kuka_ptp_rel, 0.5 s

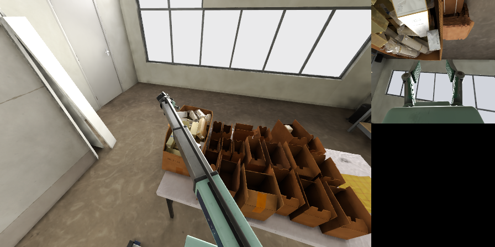R joints -37 91 272 276 -34 -69 -129, 993 562 301, 61 -20 -77, 18 98 -11, 59. Torso joints 674. Base. Camera 37 193 974, 74 21 -64, 27 -96 0

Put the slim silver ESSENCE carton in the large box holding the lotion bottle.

PTP_REL {A1 0.45, A2 -0.95, A3 2.2, A4 2.2, A5 -0.35, A6 1.53, A7 -1.42}
